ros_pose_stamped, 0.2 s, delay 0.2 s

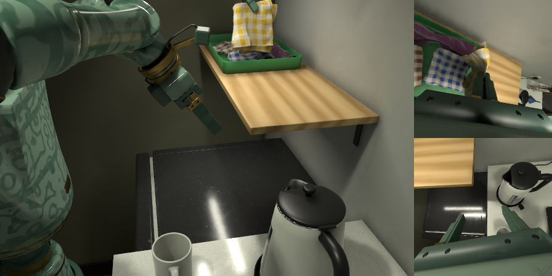R 464 -188 398, 56 10 -82, 17 -99 0, 82. L 702 243 520, 55 -33 -77, -2 -93 37, 3. Base. Camera 348 -768 679, 18 86 -48, 98 -21 -1
right_pose: {position: {x: 0.4642, y: -0.1883, z: 0.3975}, orientation: {x: -0.952, y: -0.080, z: -0.295, w: 0.027}}
right_gripper: {position: 0.0815}
left_pose: {position: {x: 0.7019, y: 0.2430, z: 0.5195}, orientation: {x: 0.940, y: 0.043, z: 0.282, w: 0.186}}
left_gripper: {position: 0.0027}
base: {forward: 0.0000, left: 0.0000, turn_left: 0.000}

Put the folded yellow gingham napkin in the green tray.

left_pose: {position: {x: 0.7017, y: 0.2283, z: 0.4991}, orientation: {x: 0.933, y: 0.055, z: 0.279, w: 0.219}}
left_gripper: {position: 0.0000}
base: {forward: 0.0002, left: 0.0000, turn_left: 0.000}
